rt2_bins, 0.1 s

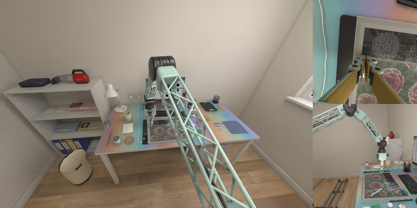R 905 178 768, -4 0 -100, -1 -100 0, 2. Base. Camera 68 201 1605, 83 -9 -55, -10 -99 0

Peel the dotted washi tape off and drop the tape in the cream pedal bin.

0 128 128 129 128 128 128 224 128 128 128
